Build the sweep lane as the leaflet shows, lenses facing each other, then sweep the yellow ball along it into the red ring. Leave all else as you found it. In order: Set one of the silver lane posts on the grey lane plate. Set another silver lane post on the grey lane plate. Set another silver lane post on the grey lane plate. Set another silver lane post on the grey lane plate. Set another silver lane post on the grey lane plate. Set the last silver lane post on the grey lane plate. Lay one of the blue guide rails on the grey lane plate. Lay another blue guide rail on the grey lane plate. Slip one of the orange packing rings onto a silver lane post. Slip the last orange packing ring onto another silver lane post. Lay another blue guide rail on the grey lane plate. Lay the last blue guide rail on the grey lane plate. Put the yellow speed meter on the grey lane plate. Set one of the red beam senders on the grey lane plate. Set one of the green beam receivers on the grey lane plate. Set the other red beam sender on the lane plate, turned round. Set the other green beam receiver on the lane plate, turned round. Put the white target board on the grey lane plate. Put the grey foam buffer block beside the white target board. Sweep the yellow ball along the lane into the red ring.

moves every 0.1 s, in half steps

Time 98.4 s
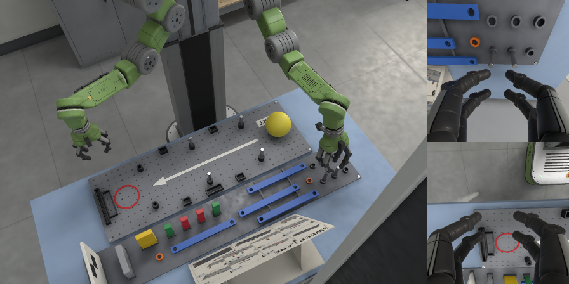C559 R381796428500600500591500541049t518468647i518532647m482532647r482468647e428743489 L592801407514594469591501541022t518519647i518481647m482481647r482519646e551747497

L568530504
L531534503
L507522503
hold
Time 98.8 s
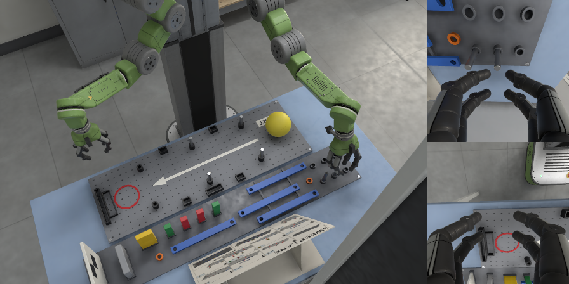C559 R381796428500600500591500541049t518468647i518532647m482532647r482468647e428743489 L601808408514594469591500542022t518519647i518481647m482481647r482519646e556745495

hold
L499500502
hold
L499502502
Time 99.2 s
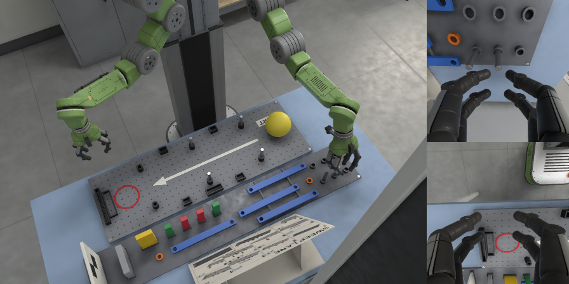C559 R381796428500600500591500541049t518468647i518532647m482532647r482468647e428743489 L601808408514594469591500542022t518519647i518481647m482481647r482519646e556745495

L499512502
L499524502
L499528502
L499526502500500500500
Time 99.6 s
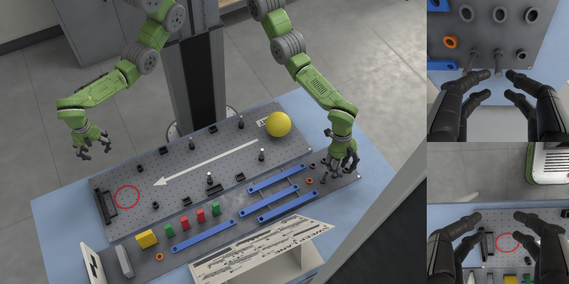C559 R381796428500600500591500541049t518468647i518532647m482532647r482468647e428743489 L601813408514594469591500542022t518519647i518481647m482481647r482519646e556746495

L499516502
L501504503
hold
Lt500497500i500503500m500503500r500498500
Lt500495500i500506500m500505500r500495500
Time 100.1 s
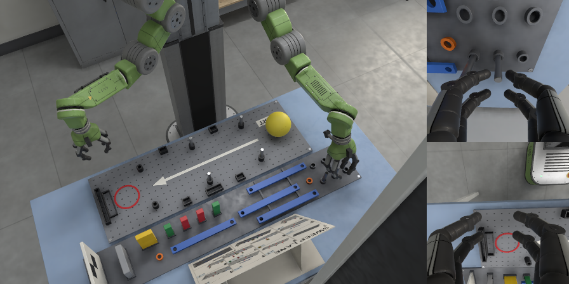C559 R381796428500600500591500541049t518468647i518532647m482532647r482468647e428743489 L601815408514594469591500542021t518518647i518481647m482481647r482518646e556746495

Lm500505500
Lt500495500i500506500m500505500r500495500
Lt500495500i500506500m500505500r500495500
Lt500495500i500506500m500505500r500495500
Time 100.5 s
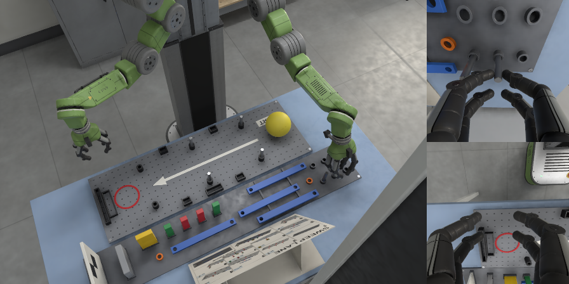C559 R381796428500600500591500541049t518468647i518532647m482532647r482468647e428743489 L601815408514594469591500542010t518513647i518487647m482487647r482513647e556746495

Lt500501500i500501499m500505500r500495500
Lm500505500r500495500
Lm500505500r500495500
Lt500493498i500509497m500506497r500494497
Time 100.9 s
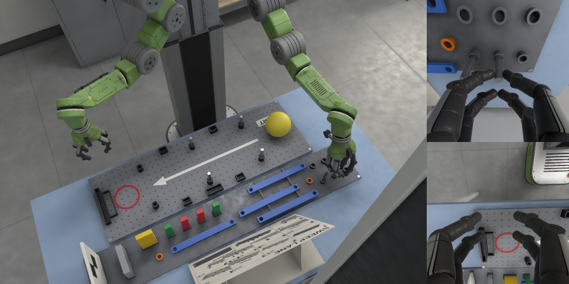C559 R381796428500600500591500541049t518468647i518532647m482532647r482468647e428743489 L601815408514594469591500542011t518514647i518487647m482493647r482507647e556746495

Lt500483493i500523490m500519489r500481489
Lt500475487i500534480m500531479r500470479
Lt500473484i500537476m500533476r500467477
Lm500533477
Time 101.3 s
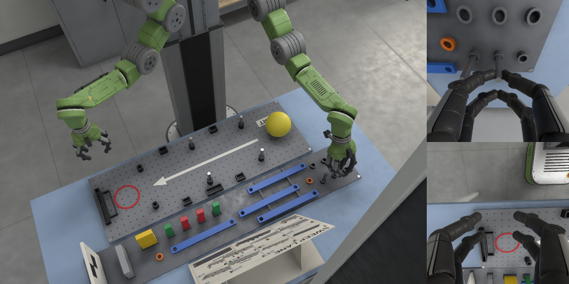C559 R381796428500600500591500541049t518468647i518532647m482532647r482468647e428743489 L601815408514594469591500542005t518511646i518490646m482495645r482505645e556746495

Lt500474485
hold
Li500537476
L499494502
L499470502
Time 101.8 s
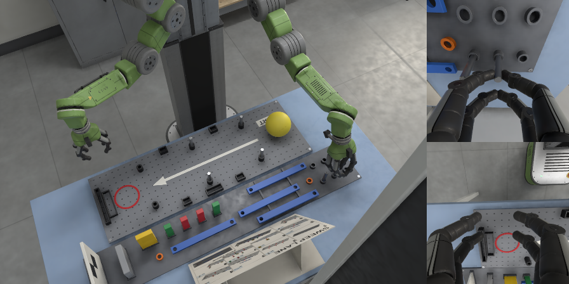C559 R381796428500600500591500541049t518468647i518532647m482532647r482468647e428743489 L601814408514594469591500542005t518510646i518490646m482495645r482505645e556746495

L499444502
L501422503
L501412503
L499418502
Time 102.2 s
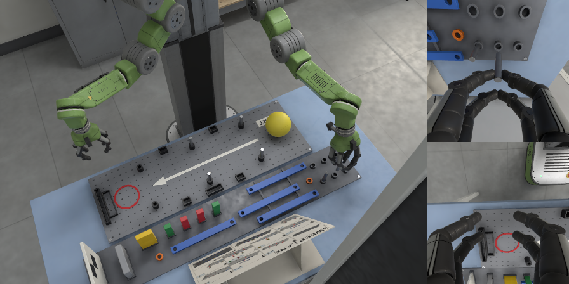C559 R381796428500600500591500541049t518468647i518532647m482532647r482468647e428743489 L601800408514594468591500542005t518510646i518490646m482495645r482505645e555744496

L499434502
L499462502
hold
hold
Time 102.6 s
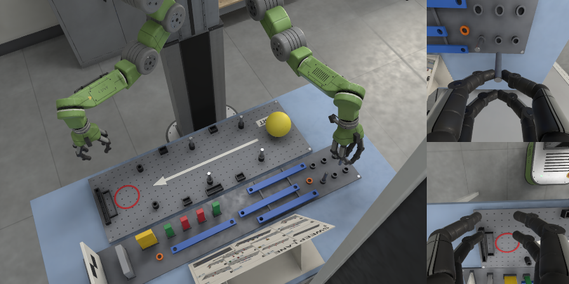C559 R381796428500600500591500541049t518468647i518532647m482532647r482468647e428743489 L601791408514594469591500542005t518510646i518490646m482495645r482505645e556742495

L501498503
hold
B503494500
B508483500
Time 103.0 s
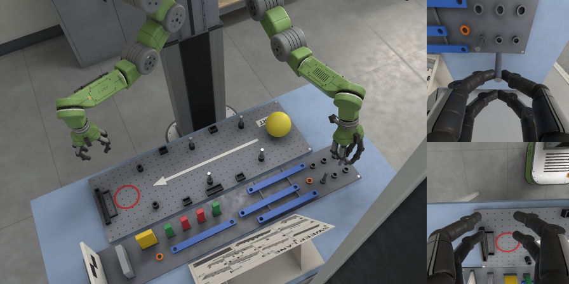C559 R381796427500600500591500541049t518468647i518532647m482532647r482468647e427743488 L601791407514594468591500542005t518510646i518490646m482495645r482505645e555742494

B513470500
B518459500
B522451500
B525447500
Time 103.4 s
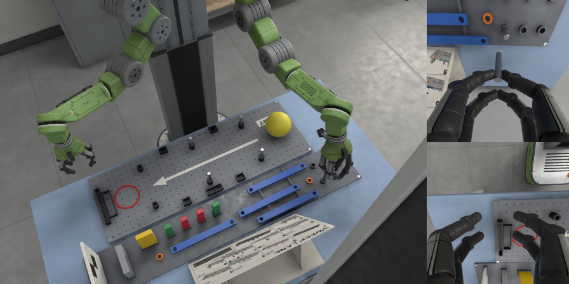C559 R367796412500600500591500541049t518468647i518532647m482532647r482468647e415743474 L587791391514594469591500542005t518510646i518490646m482495645r482505645e543742481

B525445500
B524446500
B522451501
R503494508 B519458501
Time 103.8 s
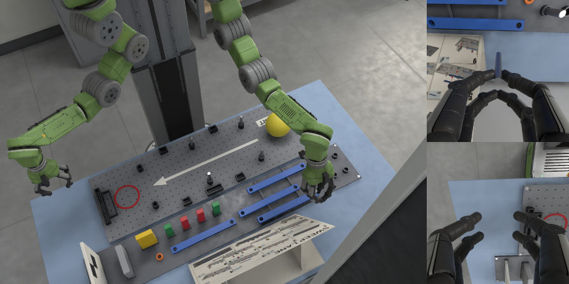C559 R350797393500600500591500541049t518468647i518532647m482532647r482468647e399743456 L570791373515594469591500542005t518510646i518490646m482495645r482505645e527742462

B514468500
B509479499
hold
hold
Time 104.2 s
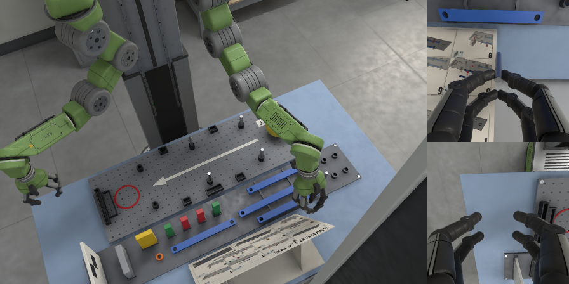C559 R344797387500600501591499541049t518468647i518532647m482532647r482468647e392743448 L564791366515594469591500542005t518510646i518490646m482495645r482505645e520742454

hold
L481498514500504500500 B500499500
L447500516500510500500
L413502525500518500500
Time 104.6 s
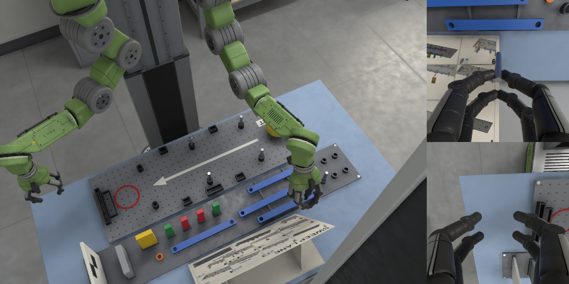C559 R346796388500600500591500541049t518468647i518532647m482532647r482468647e392743448 L559791370513594468593500537005t518510646i518490646m482495645r482505645e517744457

L396502538501526498500
L387504549500536500500
L388504552499542502500
L390504552501548503500
